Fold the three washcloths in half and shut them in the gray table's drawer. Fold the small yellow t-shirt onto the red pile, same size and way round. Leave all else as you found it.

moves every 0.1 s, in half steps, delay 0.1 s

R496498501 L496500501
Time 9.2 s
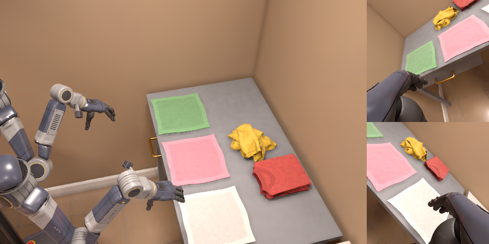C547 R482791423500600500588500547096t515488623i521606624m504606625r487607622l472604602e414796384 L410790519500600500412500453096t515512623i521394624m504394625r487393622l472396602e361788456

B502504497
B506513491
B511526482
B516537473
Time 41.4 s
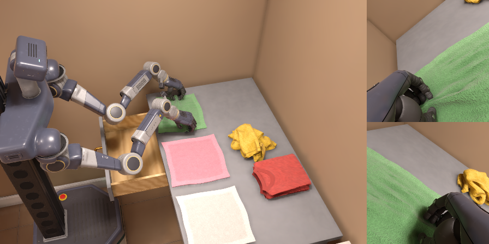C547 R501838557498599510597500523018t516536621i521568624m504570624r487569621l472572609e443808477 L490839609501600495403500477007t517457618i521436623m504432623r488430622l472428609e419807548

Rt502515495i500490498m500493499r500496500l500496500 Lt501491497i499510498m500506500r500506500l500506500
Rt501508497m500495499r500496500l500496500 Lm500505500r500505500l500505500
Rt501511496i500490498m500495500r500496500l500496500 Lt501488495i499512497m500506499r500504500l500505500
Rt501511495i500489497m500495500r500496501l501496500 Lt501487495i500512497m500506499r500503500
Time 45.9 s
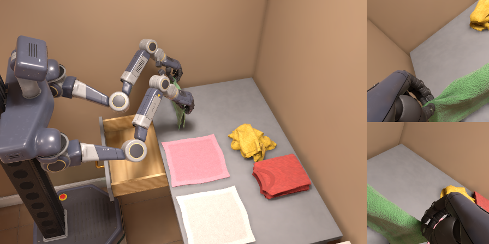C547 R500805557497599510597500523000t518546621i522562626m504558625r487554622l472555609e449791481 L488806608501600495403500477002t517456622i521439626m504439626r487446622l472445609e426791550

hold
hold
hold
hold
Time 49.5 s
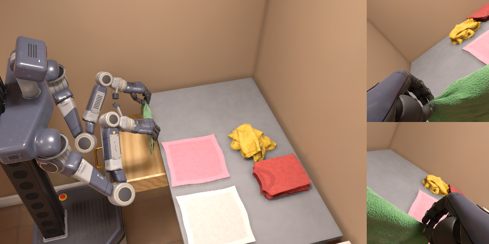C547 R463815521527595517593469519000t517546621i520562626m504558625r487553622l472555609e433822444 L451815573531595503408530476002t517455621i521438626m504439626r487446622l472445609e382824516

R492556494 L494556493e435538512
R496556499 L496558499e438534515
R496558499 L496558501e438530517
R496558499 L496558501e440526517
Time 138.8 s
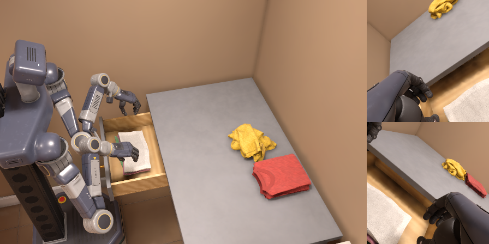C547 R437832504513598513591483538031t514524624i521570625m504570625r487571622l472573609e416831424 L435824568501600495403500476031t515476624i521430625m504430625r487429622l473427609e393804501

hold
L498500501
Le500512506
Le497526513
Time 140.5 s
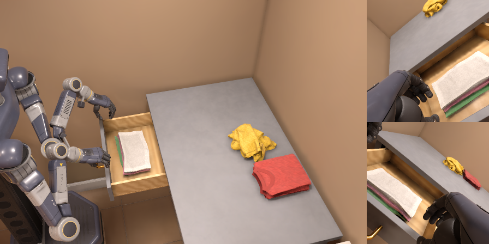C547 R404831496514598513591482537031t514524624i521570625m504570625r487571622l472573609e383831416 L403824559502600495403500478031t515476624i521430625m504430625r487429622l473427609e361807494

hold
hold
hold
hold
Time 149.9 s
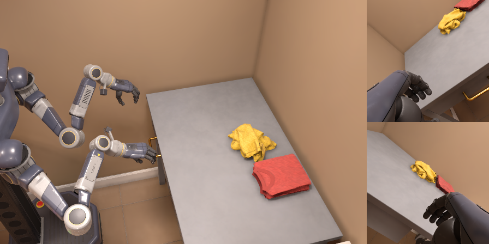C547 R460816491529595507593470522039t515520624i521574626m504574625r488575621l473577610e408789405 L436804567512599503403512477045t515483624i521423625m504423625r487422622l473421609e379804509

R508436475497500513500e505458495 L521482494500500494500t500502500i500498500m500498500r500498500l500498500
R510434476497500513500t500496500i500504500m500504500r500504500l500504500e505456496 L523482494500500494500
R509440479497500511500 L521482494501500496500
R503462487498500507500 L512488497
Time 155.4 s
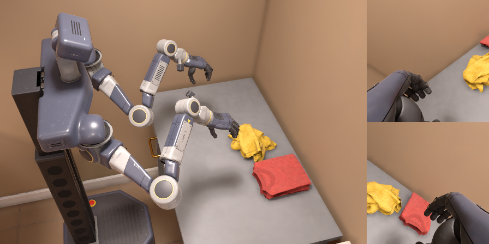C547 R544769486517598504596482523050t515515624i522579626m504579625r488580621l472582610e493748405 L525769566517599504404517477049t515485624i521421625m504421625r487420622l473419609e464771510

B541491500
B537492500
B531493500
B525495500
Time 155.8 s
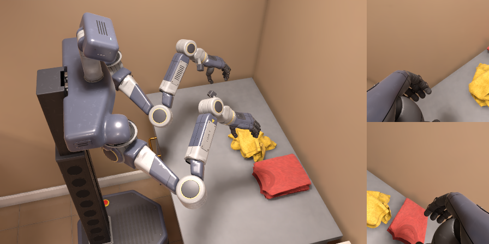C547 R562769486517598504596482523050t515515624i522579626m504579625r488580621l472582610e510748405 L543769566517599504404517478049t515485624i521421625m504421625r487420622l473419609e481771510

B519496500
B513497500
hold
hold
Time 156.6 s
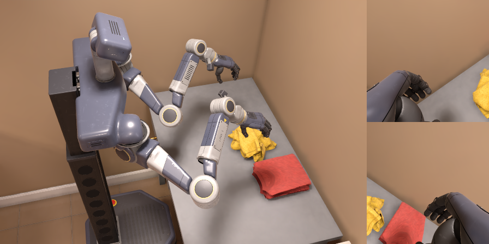C547 R569769486517598504596482523050t515515624i522579626m504579625r488580621l472582610e516748406 L550769566517598504404517478049t515485624i521421625m504421625r487420622l473419609e487771510

hold
hold
hold
R503518503497488503500 L503520503501512504500
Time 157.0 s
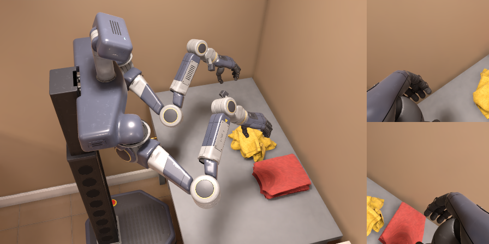C547 R569769486517598504596482523050t515515624i522579626m504579625r488580621l472582610e516748406 L550769567517599504404517477049t515485624i521421625m504421625r487420622l473419609e487771510

R510540506495476505500 L510540506500522508500
R514550506494470508500 L512548507501526510500
R512548507494470508500 L512548507501528510500
R510546506494470508500 L510548506500528508500
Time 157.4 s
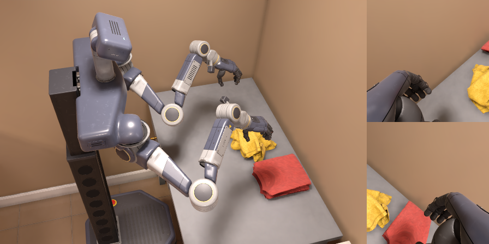C547 R572778487512599503591488540050t515515624i521579626m504579625r488580621l472582610e514754405 L552778567511599502401511493049t515485624i521421625m504421625r487420622l473419609e489774515

R510546506494472508500e499516502 L510546506500526508500
R510544506496472507500e502512508 L510546506502526508500
R510546507496470507500 L510546506503528510500
R512546507494470508500 L512546505501528510500e511502526
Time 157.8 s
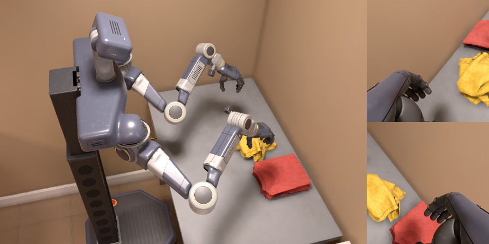C547 R574788488505600500580496559050t515515624i521579626m504579625r488580621l472582610e514758406 L555788568504600502401504514049t515485624i521421625m504421625r487420622l473419609e491776521

R512546505494472508500 L512548505500526508500e511502526
R510546506494472508500 L512548505500526508500e509504526
R508546506494470508500 L510546506501526510500
R510546507494470508500 L510546506503526510500
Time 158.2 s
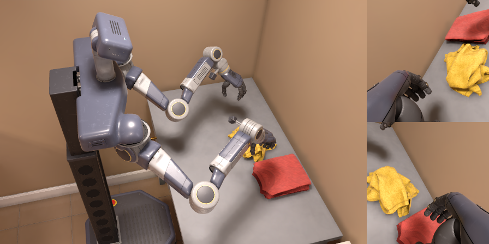C547 R577800489498600496563505578050t515515624i521579626m504579625r488580621l472582610e516762410 L558800569496600502407495537049t515485624i521421625m504421625r487420622l473419609e493777527

R510544507495472505500 L510544506502524508500
R505526503497484503500 L505526503499516504500
R500506500
hold
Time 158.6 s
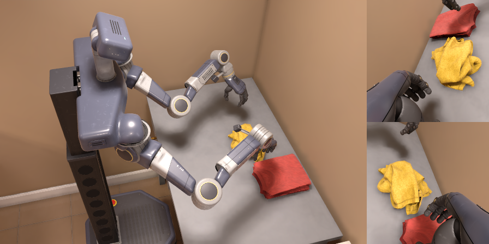C547 R579807490495600493552509585050t515515624i521579626m504579625r488580621l472582610e518764413 L560807570492600504413491548049t515485624i521421625m504421625r487420622l473419609e494778531

hold
hold
hold
L501500502
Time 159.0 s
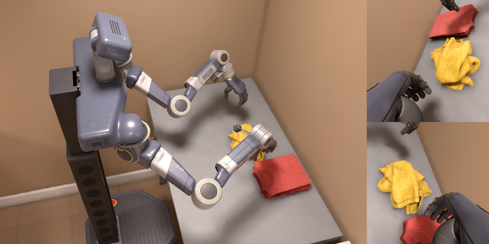C547 R579807490496600493552508585050t515515624i521579626m504579625r488580621l472582610e518764413 L560807570492600504412491548049t515485624i521421625m504421625r487420622l473419609e494778531

L501498502
hold
hold
hold
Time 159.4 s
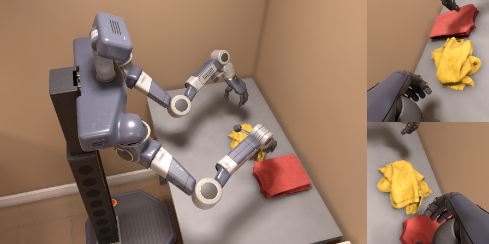C547 R579807490496600493552508585050t515515624i521579626m504579625r488580621l472582610e518764413 L560806570492600504412491548049t515485624i521421625m504421625r487420622l473419609e494778531

R481494476503500497500t500499500i500501500l500501500 L505502480501490496500m500501500r500501500
R464488452507500496500t500498500i500502500m500501500r500501500e460512445 L513504457500482492500t500499500m501500500l500501500
R456484440511500495500 L514502444497480490500t501494500i500503500m500501500
R454484440511498495500t500498500m500502500r500502500l500501500 L514502446497480490500t500499500i499500500m500499500r500502500l500502500
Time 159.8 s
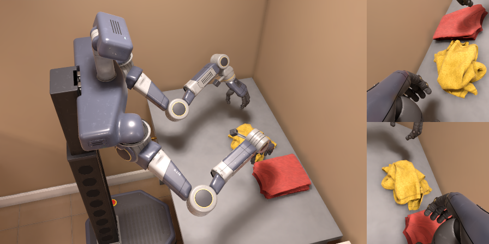C547 R573805481499600498553503585052t515513624i522580626m504580625r488581621l472583610e510766404 L563807562497600502408496538048t515484624i521421625m504421625r487421622l473419609e490780524

R455486442509498495500 L515504448499480490500t500495500i500503500m500501500e471508456
R458488445509500495500t500498500i499502500m500502500r500502500l500502500 L516504452497478490500t500501500i500501500m500502500
R458486445509500493500t500499500 L516504452497478490500t500497500i500502500m500501500
R457486443509500493500t500499500 L515504450499480488500t500501500m500503500r500501500l500501500
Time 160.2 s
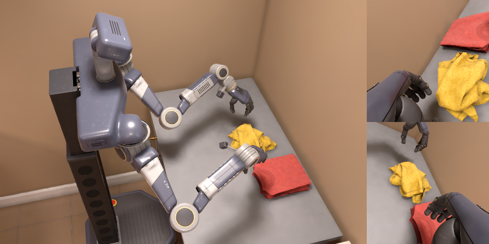C547 R564802469504600505552494585056t515512624i521582626m504582625r488582621l472585610e495772393 L567808551503600501403503523043t515481624i521423625m504422625r487422622l473420609e483782515

R457486443509500495500t500499500m500501500r500501500e433516467 L515504448499480488500t500497500i500502500m500501500
R457486443509500495500t500498500i500501500m500501500r500502500l500501500 L515504448497480490500t500501500i500501500m500502500r500502500l500502500
R458486445509500495500 L515504450497480490500t500496500i500502500m500500501
R458486445509500495500i500502500m500502500l500502500 L515506450497480490500t500501500i500501500r500502500e469502471
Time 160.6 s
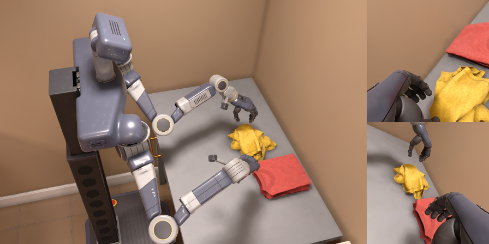C547 R556799456508599512552485584058t515510624i521583626m504583625r487584621l472586610e479777387 L571809539511599500401511507041t515480624i521425625m504424625r487424622l473422609e476785509

R456488448509500495500 L516508452497480490500t500496500i500502500m500501500
R455490450509500495500m500501500 L516510452499480490500t500502500i501500500
R455492457509500495500 L514516454500488494500i500499500
R452496463509500495500e437522505 L517520456499496498500t500502500i500499500m500501500
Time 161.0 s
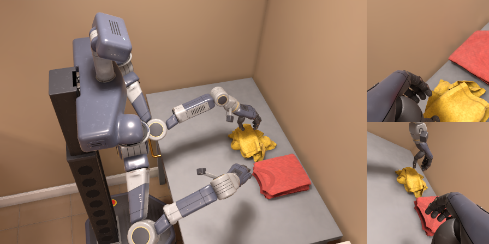C547 R545797444513597521551476582060t515510624i521584626m504584625r487584621l472587610e463783387 L576813527517598501402517494040t515480624i521426625m504425625r487425622l473422609e470786504

R450498470509500495500e436522510 L518524462
R449498473509500495500 L516526462
R452498476509498493500e448542535 L513528465
R455500479510498493500e467568561 L510530470
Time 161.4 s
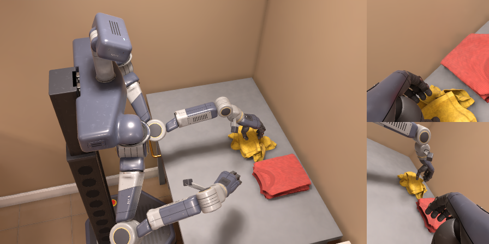C547 R536796439517595527550468581060t515510624i521584626m504584625r487584621l472587610e449790391 L579818519517599501402517494040t515481624i521425625m504425625r487425622l473422609e470786504

R458500483511500495500e490584584 L509530481
R463500486509500495500e506578588 L506530490
R466500491509500495500e511558578 L501532498
R467500493509500495500e509544568 L498532501
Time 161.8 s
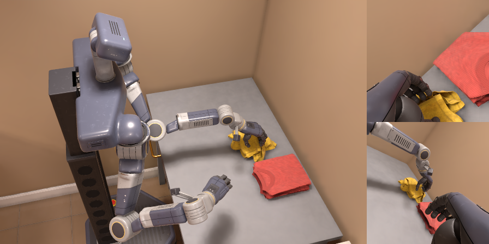C547 R528796436522591535548459578060t515510624i521584626m504584625r487584621l472587610e449806410 L581825516517599501402517494040t515481624i521425625m504425625r487425622l473422609e470787505

R467500493509500495500e508534560 L496530501
R469502494509500495500e508526550 L496528501
R481502497e506514528 L496518501
R492500500502498499500
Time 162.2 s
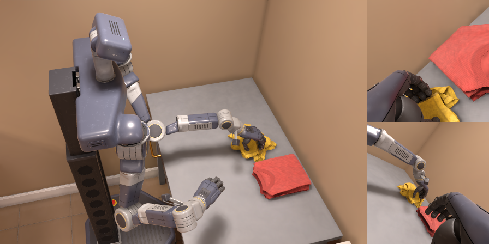C547 R523797435525588540547453575060t515510624i521584626m504584625r487584621l472587610e450812421 L581831516517599501402517494040t515481624i521425625m504425625r487425622l473422609e469789506

L498498501
hold
hold
hold
hold
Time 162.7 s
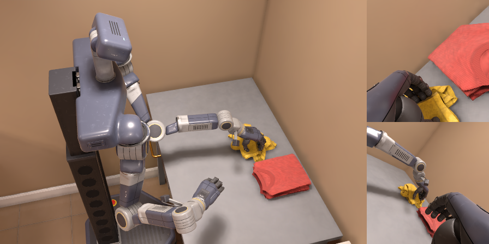C547 R523797435525588540546453575060t515510624i521584626m504584625r487584621l472587610e450812421 L581831516517598501402517494040t515481624i521425625m504425625r487425622l473422609e469789506

L496496501
hold
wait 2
Lt500495500i500502500m500501500r500506500l500506500
Lt501485497i500508499m500504499
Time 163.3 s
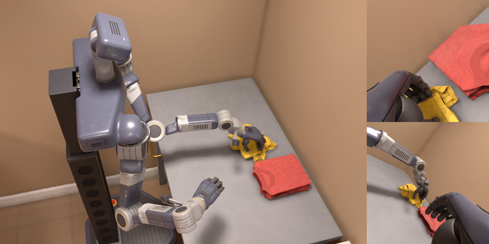C547 R523797435525588540546453575060t515510624i521584626m504584625r487584621l472587610e450812421 L581831516517598501402517494039t515480624i521426625m504426625r487426622l473424609e469789506

Lt502475493i499513497m500507498l500506500
Lt502478493i499513497m500508498r500504500l500504500
Lt501484495i500510498m500507499r500504500l500504500
Lt498517505i501494502m500499501r500499500l500499500
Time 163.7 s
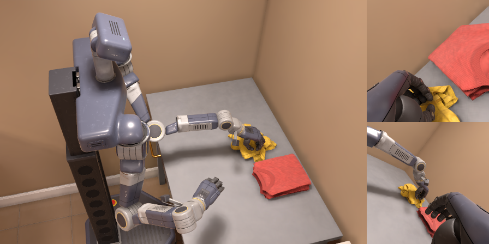C547 R523797435525588540546453575060t515510624i521584626m504584625r487584621l472587610e450812421 L581831516517598501402517494003t517455618i520440622m504434623r487433622l473430609e469789506

Lt498517507i501493503m500497502r500503500l500504500
Lt499517505m500499501r500499500l499500500
Lt500500501i500500501m500500501r500504500l500504500
Lt501484496i499508498m500504499r500504500l500503500
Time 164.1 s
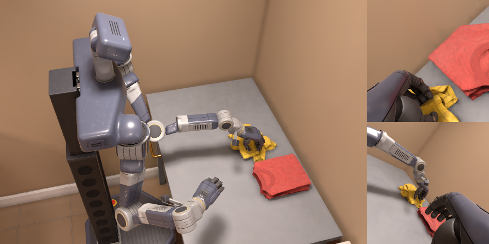C547 R523797435525588540546453575060t515510624i521584626m504584625r487584621l472587610e450812421 L581831516517598501402517494024t515472624i521433625m504432625r487434622l472432609e469789506

Lt502473491i499513496m500506498
Li499512496m500507498r500503500l500503500
Lt502483492i500510497m500507498r500503500l500503500
Lt502488494
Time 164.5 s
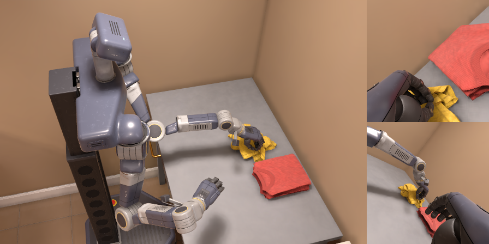C547 R523797435525588540546453575060t515510624i521584626m504584625r487584621l472587610e450812421 L581831516517598501402517494000t516453619i520440624m504439623r487438622l473436609e469789506

Lt502487494i500511496m500504499r500502500l500502500
Lt502486494i499513496m500504499r500502500l500502500
Lm500504499r500502500l500502500
Lt502486493i499514495m500505499r500502500l500502500
Lt502485493i500515495m500506499r500503500l500503500
hold
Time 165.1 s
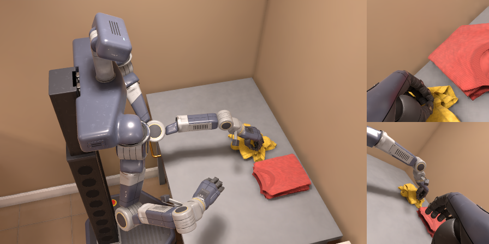C547 R523797435525588540546453575060t515510624i521584626m504584625r487584621l472587610e450812421 L581831516517598501402517494000t516452620i521440625m504441624r487442622l473440609e469789506

Lt502484492
Lt502486493i499513495m501505498r500502500l500502500
hold
Li498514495m501506498
Lt502486493r500501500l500501500
hold
Li499515494r500502500l500501500
Lt503485492m500507497l500502500
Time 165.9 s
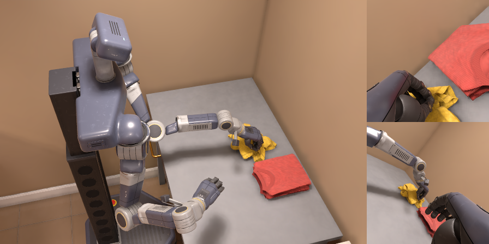C547 R523797435525588540546453575060t515510624i521584626m504584625r487584621l472587610e450812421 L581831516517598501402517494000t516449619i520443625m504443624r487446622l473444609e469789506

L497492503
L495478505
L494468508
L493464510
L489460513499500498500e499490490
